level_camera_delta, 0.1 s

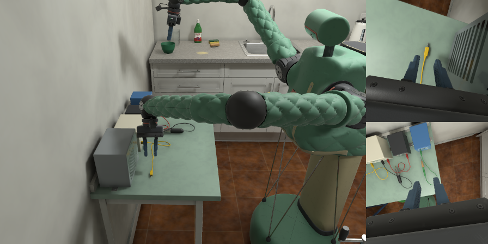R -80 362 1558, -20 98 1, 4 0 100, 28. L -151 723 982, 0 91 -42, -100 0 -1, 31. Camera 816, -1 50 87, 100 2 0

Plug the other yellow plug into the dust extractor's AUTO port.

R500500500500500500500 L500514489500501500500
